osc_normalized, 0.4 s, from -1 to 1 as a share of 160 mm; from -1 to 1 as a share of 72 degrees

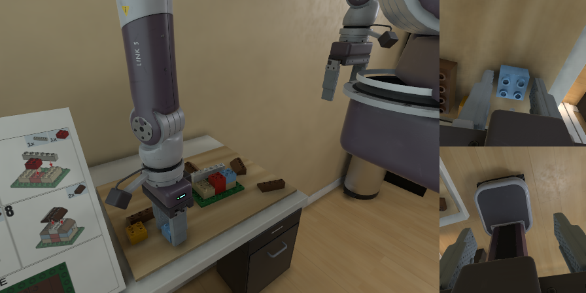R 330 -115 229, 0 0 -100, 0 -100 0, 94. L 299 381 26, 0 0 -100, -97 -22 0, 46. Base. Camera -39 471 379, 77 -45 -45, -51 -86 1

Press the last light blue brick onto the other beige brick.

[0.002, 0.000, -0.001, 0.000, 0.000, 0.000, -1.00, 0.003, -0.001, -0.002, -0.003, 0.001, 0.000, 0.73, 0.000, 0.000, 0.000]
